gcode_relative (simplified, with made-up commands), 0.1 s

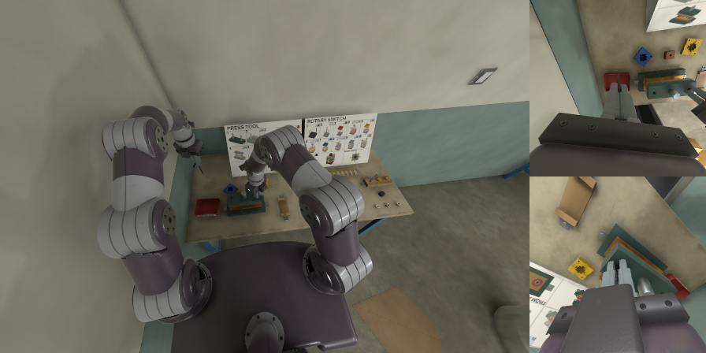R 430 -27 127, -1 1 -100, -73 68 1, 9. L 544 221 278, 1 0 -100, -31 -95 -1, 4. Camera 14 -8 881, 56 -8 -82, -14 -99 0

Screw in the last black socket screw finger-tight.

T1 G91 G1 X0.0 Y0.0 Z0.0 A-0.1 B0.1 C-1.2 S0.0
T2 G91 G1 X0.0 Y0.0 Z0.0 A0.0 B0.0 C0.0 S0.0
